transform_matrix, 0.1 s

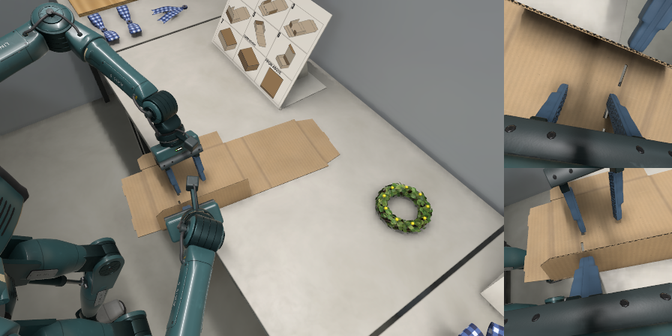R 429 -99 890, 7 70 -71, 99 -10 0, 0. L 472 -10 868, 2 -42 -91, -100 -3 0, 60. Base. Camera 338 -531 1616, 31 51 -80, 86 -52 1
right matrix: 0.073 0.995 0.073 0.429 0.703 -0.103 0.703 -0.099 0.707 0.000 -0.707 0.890; gripper: 0.000
left matrix: 0.027 -1.000 0.016 0.472 -0.905 -0.031 -0.424 -0.010 0.424 -0.003 -0.906 0.868; gripper: 0.060
base: 0.000 0.000 0.000

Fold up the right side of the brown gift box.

right matrix: 0.075 0.995 0.072 0.429 0.704 -0.104 0.703 -0.106 0.706 -0.002 -0.708 0.891
left matrix: 0.030 -0.999 0.015 0.472 -0.906 -0.033 -0.421 -0.011 0.422 -0.001 -0.907 0.863
